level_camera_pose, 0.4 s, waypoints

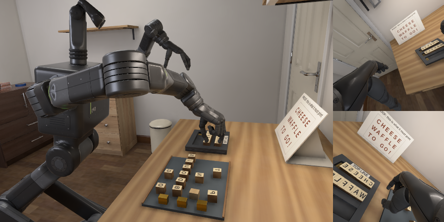R 148 335 762, 1 100 0, 96 -1 -27, 17, tips 15 24 124, 16 70 126, 6 43 74, -10 40 66, -21 39 60. L 42 123 1175, 0 100 0, -99 0 14, 96, tips 15 12 123, 21 -106 124, 4 -106 125, -13 -107 122, -28 -104 102. Base. Camera 406, -1 28 96, 100 5 0
R537584441501600500596499473017t500500500i500500500m500500500r500500500l500500500 L510531544500600500401500514096t500500500i500500500m500500500r500500500l500500500 B500500500

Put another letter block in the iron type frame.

R534585410500600500597500475016i500499500l501500499
